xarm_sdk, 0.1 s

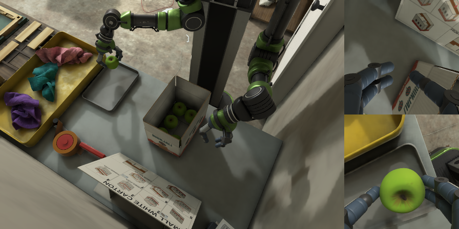R 233 -455 93, 0 1 -100, -88 48 0, 60, tips 0 -40 145, 12 37 147, -12 39 146. L 521 137 251, 29 -8 -95, 21 -97 14, 23, tips 0 21 145, 12 -20 147, -12 -20 147. Base. Camera 838 112 1062, -40 -16 -90, -36 93 -1
right.set_servo_cartesian([232.6, -455.0, 92.7, 179.7, 0.7, -118.9])
right.set_gripper_position(407)
right.move_thumb(0.0, -39.5, 145.0)
right.move_index(11.5, 36.8, 146.7)
right.move_middle(-11.5, 39.1, 146.4)
left.set_servo_cartesian([521.1, 137.4, 250.8, 171.5, -15.2, 14.5])
left.set_gripper_position(157)
left.move_thumb(0.0, 20.6, 145.3)
left.move_index(11.5, -19.7, 146.8)
left.move_middle(-11.5, -19.9, 146.8)
base.move(0.0, 0.0, 0.0)

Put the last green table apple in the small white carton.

right.set_servo_cartesian([256.4, -413.1, 134.3, 175.7, 6.7, -114.1])
right.set_gripper_position(307)
right.move_thumb(0.0, -28.1, 144.0)
right.move_index(11.5, 27.1, 145.6)
right.move_middle(-11.5, 29.3, 145.4)
left.set_servo_cartesian([521.1, 137.5, 250.7, 171.5, -15.2, 14.5])
left.set_gripper_position(158)
left.move_thumb(0.0, 20.9, 145.4)
left.move_index(11.5, -19.3, 146.0)
left.move_middle(-11.5, -20.3, 146.9)
base.move(-0.1, 0.0, 0.0)
